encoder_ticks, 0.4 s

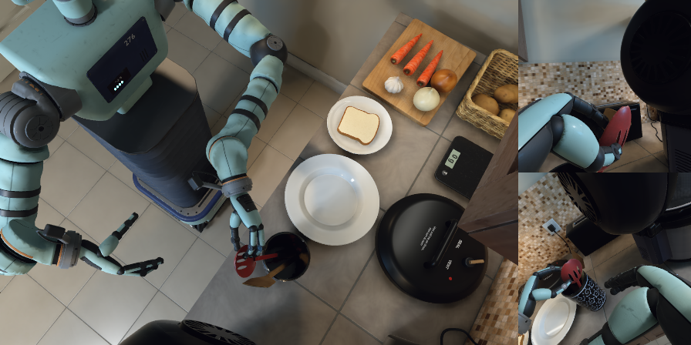R joints 16 55 29 131 -130 103 -112, 399 -291 314, 27 89 -35, 81 -41 -42, 81, tips 13 -10 103, 18 89 104, 3 90 105. L joints 79 16 -62 84 26 -55 123, 557 -198 262, 30 -74 -60, -90 0 -44, 16, tips 13 -28 103, 18 -55 104, 4 -58 104. Torso joints 326. Camera 627 -237 989, -18 26 -95, 82 57 0
2226,2674,2382,3537,568,3223,778,81,13,-10,103,18,89,104,3,90,105,2950,2229,1342,3002,2340,1425,3450,16,13,-28,103,18,-55,104,4,-58,104,326

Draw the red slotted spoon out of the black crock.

2226,2673,2382,3537,568,3222,778,81,13,-10,103,18,89,104,3,90,105,2948,2222,1342,2994,2334,1428,3451,27,13,-20,105,18,-59,106,4,-59,106,326
